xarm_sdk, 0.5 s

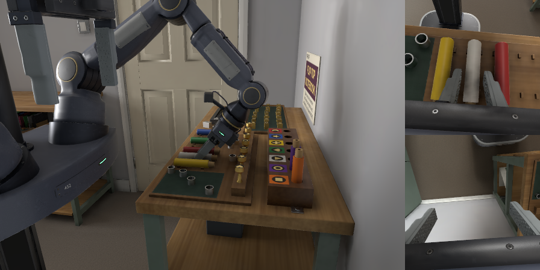R 377 -252 1091, 0 0 -100, 0 100 0, 110. L 414 179 828, -64 0 -77, 0 100 0, 32. Base. Camera 589 -552 1136, -21 92 -32, 98 21 -3
right.set_servo_cartesian([376.7, -252.0, 1091.1, -180.0, -0.1, 179.9])
right.set_gripper_position(850)
left.set_servo_cartesian([413.9, 179.2, 828.1, -179.7, -40.1, 179.9])
left.set_gripper_position(251)
base.move(0.0, 0.0, 0.0)

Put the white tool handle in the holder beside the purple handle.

right.set_servo_cartesian([376.7, -252.1, 1091.0, -179.9, 0.0, 179.9])
left.set_servo_cartesian([412.4, 178.6, 826.9, -179.8, -39.7, 179.9])
left.set_gripper_position(81)
